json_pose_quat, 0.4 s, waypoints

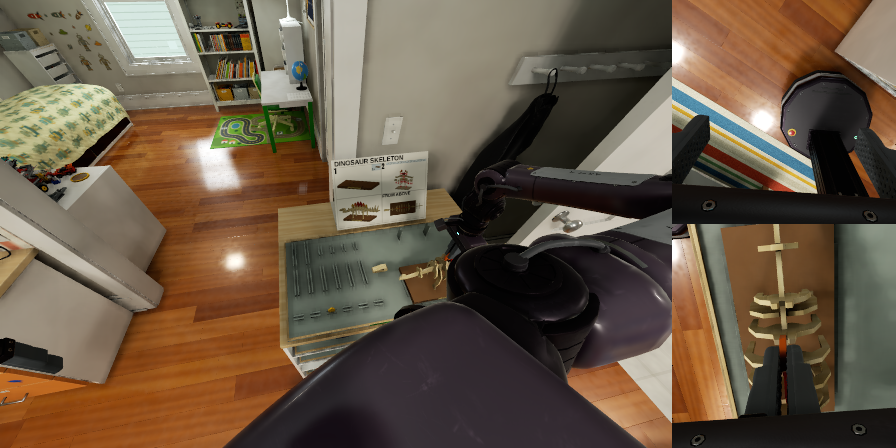R 187 -580 1007, 0 0 -100, 87 -50 0, 4. L 420 275 1220, 0 0 -100, 0 -100 0, 110. Base. Head -40 48. Camera 113 -52 1587, 51 -43 -75, -64 -77 0
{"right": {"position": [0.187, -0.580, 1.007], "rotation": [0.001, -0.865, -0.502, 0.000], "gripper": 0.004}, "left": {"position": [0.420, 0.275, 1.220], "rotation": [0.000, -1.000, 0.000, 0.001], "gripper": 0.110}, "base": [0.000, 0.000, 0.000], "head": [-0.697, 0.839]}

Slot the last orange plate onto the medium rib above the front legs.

{"right": {"position": [0.189, -0.580, 1.001], "rotation": [0.002, -0.863, -0.505, 0.000], "gripper": 0.000}, "head": [-0.696, 0.839]}
